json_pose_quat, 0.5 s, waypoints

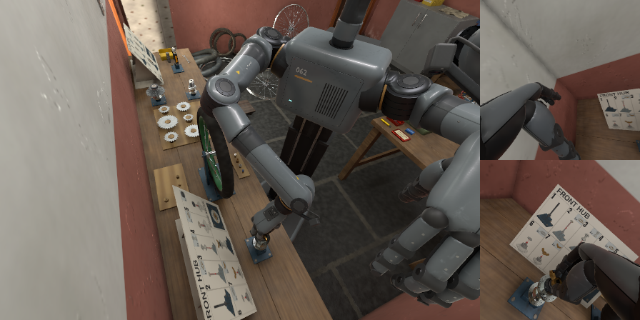R 486 65 173, 1 0 -100, 87 -50 1, 10, tips 16 30 124, 24 57 125, 6 55 124, -14 43 57. L 560 232 641, 0 0 -100, -100 0 0, 96, tips 17 13 122, 29 -106 123, 6 -107 125, -18 -107 121. Base. Camera 757 111 892, -53 -32 -79, -56 83 5
{"right": {"position": [0.486, 0.065, 0.173], "rotation": [0.002, 0.865, 0.502, 0.004], "gripper": 0.010, "thumb": [0.016, 0.030, 0.124], "index": [0.024, 0.057, 0.125], "middle": [0.006, 0.055, 0.124], "ring": [-0.014, 0.043, 0.057]}, "left": {"position": [0.560, 0.232, 0.641], "rotation": [0.000, 0.707, -0.707, 0.000], "gripper": 0.096, "thumb": [0.017, 0.013, 0.122], "index": [0.029, -0.106, 0.123], "middle": [0.006, -0.107, 0.125], "ring": [-0.018, -0.107, 0.121]}, "base": [0.000, 0.000, 0.000]}

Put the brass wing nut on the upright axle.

{"right": {"position": [0.487, 0.066, 0.171], "gripper": 0.015, "thumb": [0.015, 0.027, 0.124], "index": [0.024, 0.060, 0.125], "middle": [0.006, 0.059, 0.125], "ring": [-0.013, 0.043, 0.056]}}
